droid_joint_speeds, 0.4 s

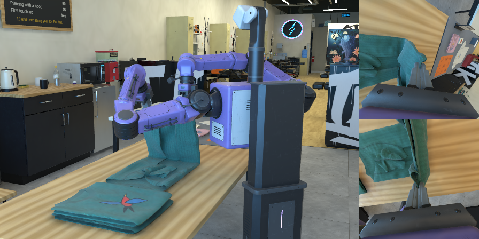R joints 123 -16 90 78 90 106 14, 294 202 1065, -1 0 -100, 73 -68 -1, 4. L joints 151 106 55 127 -45 -101 -73, 420 343 1061, 43 -41 -81, 59 -55 59, 4. Torso joints 711. Base. Camera -1338 846 1346, 92 -34 -18, -35 -94 0

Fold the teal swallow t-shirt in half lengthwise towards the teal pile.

[0.01, -0.01, 0.00, 0.00, -0.01, 0.00, 0.01, 0.96, 0.00, 0.02, 0.01, 0.00, 0.01, -0.02, 0.00, 0.96, 0.000, 0.000, 0.000, 0.000]
